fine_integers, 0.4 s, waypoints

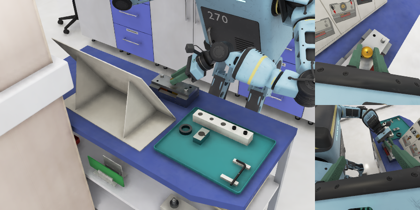R 261 -233 350, 8 88 -46, 100 -8 3, 110. L 431 -26 77, 42 -69 -59, -85 -52 1, 26. Base. Camera 1270 663 839, -57 -53 -63, -65 76 -6
26142,-23313,34962,-16227,-15191,-10097,11000,43081,-2583,7669,21476,-12014,10854,2640,0,0,0

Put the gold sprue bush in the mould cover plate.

26146,-23305,34956,-16227,-15190,-10094,11000,43106,-2491,6519,21571,-11926,10879,1592,-73,4,4
